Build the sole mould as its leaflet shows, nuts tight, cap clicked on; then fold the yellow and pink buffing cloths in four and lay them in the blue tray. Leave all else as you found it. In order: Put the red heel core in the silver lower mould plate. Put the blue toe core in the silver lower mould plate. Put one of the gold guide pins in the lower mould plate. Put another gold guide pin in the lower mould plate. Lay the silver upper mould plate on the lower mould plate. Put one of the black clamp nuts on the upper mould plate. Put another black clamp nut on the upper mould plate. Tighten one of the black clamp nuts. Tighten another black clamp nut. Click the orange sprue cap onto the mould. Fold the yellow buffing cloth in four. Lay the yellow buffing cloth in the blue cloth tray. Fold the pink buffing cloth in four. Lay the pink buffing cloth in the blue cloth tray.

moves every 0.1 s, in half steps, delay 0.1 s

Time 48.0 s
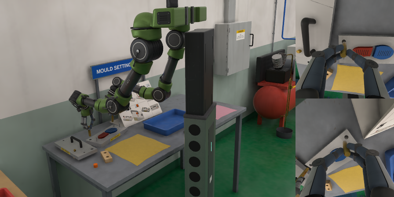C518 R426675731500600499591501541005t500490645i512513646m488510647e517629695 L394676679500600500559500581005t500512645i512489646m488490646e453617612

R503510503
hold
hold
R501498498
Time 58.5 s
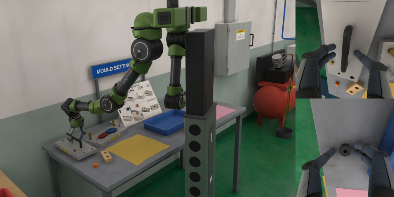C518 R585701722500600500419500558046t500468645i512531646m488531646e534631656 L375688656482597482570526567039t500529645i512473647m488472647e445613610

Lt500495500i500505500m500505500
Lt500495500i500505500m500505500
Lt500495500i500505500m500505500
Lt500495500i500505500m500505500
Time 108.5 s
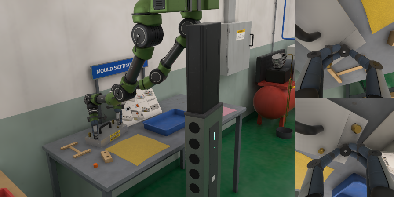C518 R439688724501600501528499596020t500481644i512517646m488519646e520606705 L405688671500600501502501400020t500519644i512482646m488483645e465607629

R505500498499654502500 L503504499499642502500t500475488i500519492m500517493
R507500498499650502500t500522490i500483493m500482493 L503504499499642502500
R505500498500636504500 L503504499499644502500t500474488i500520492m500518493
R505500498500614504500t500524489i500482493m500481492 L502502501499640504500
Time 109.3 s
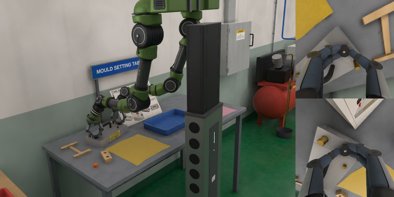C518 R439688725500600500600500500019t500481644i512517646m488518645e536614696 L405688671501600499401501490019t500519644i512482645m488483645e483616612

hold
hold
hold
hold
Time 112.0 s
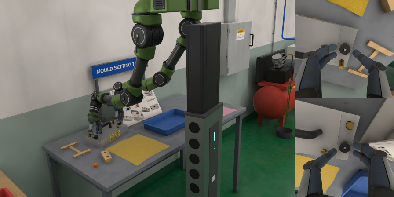C518 R439684724500600501504499600039t500471645i512528646m488527647e514601708 L405684671500600501475501403039t500529645i512472647m488473647e468608628

R506494496504348501500 L505496493523376513500
R506494496505348504500 L507498492531376519500
R506494496507348505500 L509498493534370518500
R508496497506348502500 L506498496527364507500
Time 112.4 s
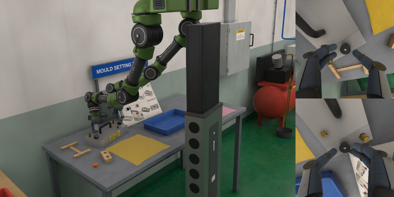C518 R439684725496600502427496568039t500471645i512528646m488527647e503593707 L406684671490599510544514411039t500529645i512472647m488473647e468610623

R507498498505346498500 L504498500516360491500
R504498500503346493500 L501498503503362475500
R501498503502348490500 L496498505491368462500
R501498503502348490500 L496496505488374459500
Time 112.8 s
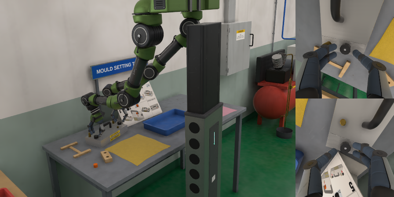C518 R439684724496600500401496487039t500471645i512528646m488527647e502594701 L406684671486599508594516470039t500529645i512472647m488473647e464609621

R502498501503348493500 L499496502495376470500
R504496500503348497500 L504496500498374484500
R507496498503348499500 L507496498500370496500
R509496499502348501500 L506496500500370500500
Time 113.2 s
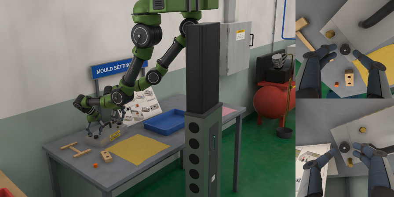C518 R439684724500600499446499416039t500471645i512528646m488527647e514604694 L405684671500600500592500540039t500529645i512472647m488473647e463609618

R506496500502348501500 L504496500502368501500
R503498503504358501500 L502498501502370501500
R499498502503374503500 L501498503502370501500
R499498502503406503500 L502500501502370501500
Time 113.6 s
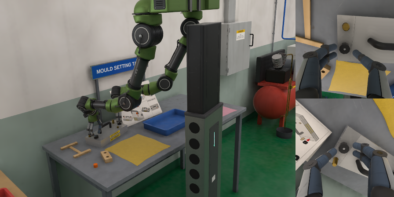C518 R439684724501600499527499404039t500471645i512528646m488527647e529612692 L405684671500600499540501592039t500529645i512472647m488473647e474615611

R501498503501444503500 L502500501502370501500
L502498501502378501500
L502496501502392501500
L501496503501418503500
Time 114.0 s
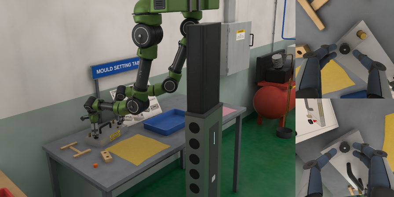C518 R439684725500600500556500417039t500471645i512528646m488527647e533613692 L405684671501600499469501595039t500529645i512472647m488473647e483617607

L501498503501452503500
L502498501
hold
hold
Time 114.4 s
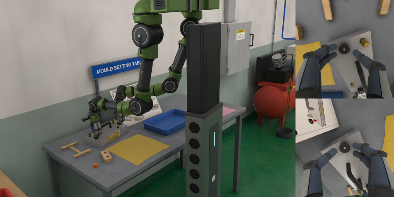C518 R439684725500600500556500417039t500471645i512528646m488527647e533613692 L405684671500600500444500583039t500529645i512472647m488473647e485618606

hold
R503512499t500503500i500497500m500496500 L503512499t500496500i500505500m500504500
R503524499t500511500i500489500m500488500 L503524499t500488500i500513500m500512500
R503526499m500488500 L503526499t500488500m500512500
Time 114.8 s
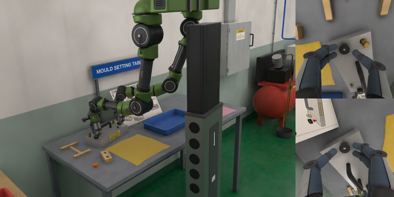C518 R439686725500600500556500417032t500475645i512525646m488524647e532613692 L405685671500600500444500583031t500525646i512477647m488476647e485618606

R503518499t500510500i500490500m500495500 L503518499t500496499i500504499m500503499
Rt500498500i500496500 L503510499t500494497i500505497m500504498
Rt500506498i500497499m500494498 Lt500491497i500509497m500508498
Rt500518492i500489495m500484494 Lt500490497
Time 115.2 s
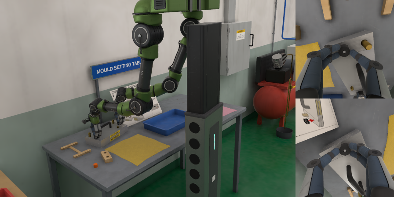C518 R439688725500600500556500417024t500477646i512518647m488519647e532613692 L405687671500600500444500583023t500521645i512481646m488480646e484617607

R501502498500504500500t500530486i500482492m500478491 L503504499500504500500t500490497i500509498m500508498
R501500498500528500500t500531485i500480492m500476490 L503504499500526500500t500489497i500510497m500509497
R501500496500560500500i500481492 L504504500500556500500i500511497m500510497
R501500496500598500500m500476490 L503506497501590498500t500488496i500512497m500510497
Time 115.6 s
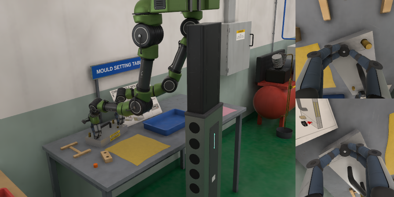C518 R439688725500600500545500411020t500480644i512516645m488518646e530612692 L405687671499600500454500589022t500520645i512481647m488481646e483617607

R503500497500626500500 L503506497501616498500t500487496m500511497
R503500497501644498500 L505504498501634498500t500486495i500512496
R503500499501650498500 L504504500501640498500
R503500499501652498500 L504504500503642499500t500484494i500513495m500512496
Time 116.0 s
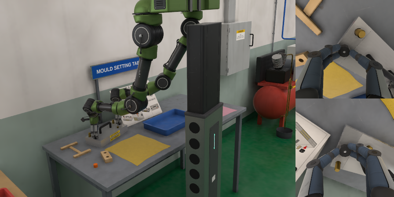C518 R439688725499600499473499404020t500480644i512516645m488518646e516605694 L405687671499600499521501598022t500520645i512481646m488481646e475615611

R503500499499654502500 L504504500501642498500
R504498500499654508500 L503504497501644498500t500482494i500514496m500514496
R507500498497652512500 L503504497501644498500
R507500498495652513500 L503504497499642497500t500481493i500515495m500515495
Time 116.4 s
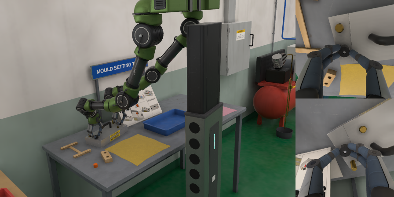C518 R439688724494600501409495458019t500481644i512516645m488519647e503596699 L405688671498600500585501553021t500520645i512482646m488481646e463609618

R507500498494654510500t500528487m500474489 L503504497499642497500t500480492i500516495
R505500498491656507500 L503504497500640506500
R504500500489656500500 L504504495504640512500t500478491i500517494m500516494
R502498501487656495500 L504504495504642512500
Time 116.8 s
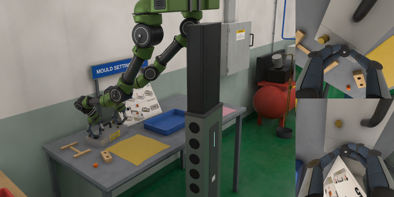C518 R439688724490599504410489543019t500482644i512517646m488520647e504594705 L405688671496600503597505477021t500520645i512482647m488482646e458605625

R502498501485656490500t500526488i500480491m500472487 L501504496499646508500t500477490i500518493m500518493
R504500501485654490500 L501504498490646498500
R504500501487654490500 L500504500485644494500t500476490i500520492m500519493
R506500500491652494500 L500504500485642494500
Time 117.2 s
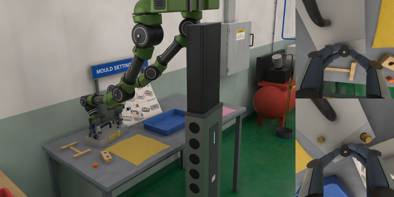C518 R438688724498600503475497597020t500481644i512516646m488519647e508597709 L405688670498600504549505413021t500520644i512482647m488482646e460605630

R507500498494654498500 L500504500490640498500t500475489i500521492m500520492
R507500498496654500500 L501504498494642500500t500474488m500521492
R508500497497654503500 L501504498497642501500
R508500497497654503500 L501504498497642501500t500472487i500522491m500522491
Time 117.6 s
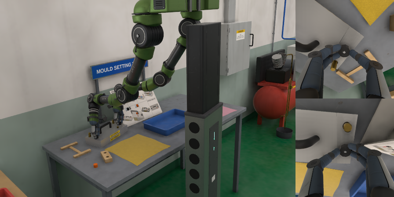C518 R438688725501600502557498582020t500481644i512516645m488519647e524608704 L405688671501600501473501404020t500520644i512482646m488482646e468609627

R509500495497652503500 L502504501499642502500
R509500495497636503500 L502504501499644502500t500471486i500523490m500523490
R507500494499614504500t500528486i500482492m500474488 L502504501499640502500
R505500493499576504500 L502504501499628504500
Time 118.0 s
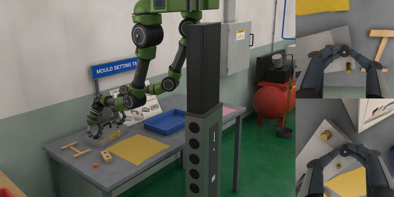C518 R439688725501600500599499517020t500480645i512516645m488518646e534613697 L405688671502600500412502453020t500520644i512482646m488482646e478615618

L502502501500606504500
L503502499501572503500
L503502499501538503500
R505500493500502500500
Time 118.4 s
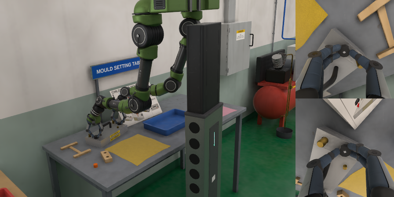C518 R439688725500600500600500500020t500480644i512516645m488518646e536614696 L405688671500600499400500499020t500519644i512482646m488482646e483617612

hold
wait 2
Rt500515495i500491497m500487496 Lt500484494i500512496m500512496
R505498493t500499500i500499500m500499500 L503502499t500499500i500501500m500501500
Rt500499500i500501500m500501500 Lt500501500i500499500m500499500
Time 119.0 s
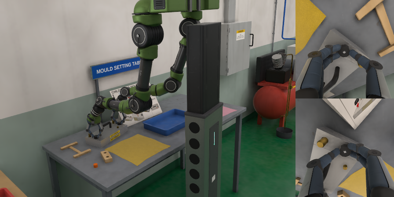C518 R439688725500600500600500499021t500479645i512516645m488518646e536614696 L405688671500600500400500501021t500520645i512482646m488482646e484617611

Rt500498500i500503500m500503500 Lt500503500i500498500m500498500
Rt500498500i500504500m500504500 Lt500503500i500497500m500497500
Rt500495500i500508500m500508500 Lt500506500i500492500m500493500
Rt500494500i500509500 Lt500506500m500492500
